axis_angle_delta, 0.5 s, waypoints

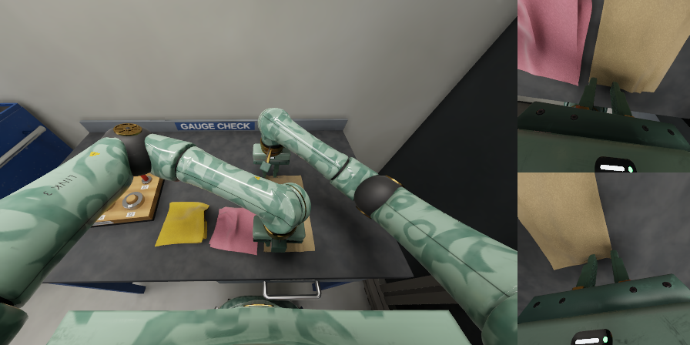R 523 -39 862, 0 0 -100, 2 100 0, 25. L 290 -43 861, 0 0 -100, -3 -100 0, 26. Base. Head 0 52. Camera 150 0 1344, 62 0 -79, 0 -100 0

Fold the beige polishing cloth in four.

right position: -0.7 -5.2 -0.5; rotation: -0.47 0.44 -0.76 0.1
left position: 0.7 -4.7 -0.5; rotation: 0.99 0.10 -0.01 0.1
base: 0.0 0.0 0.0
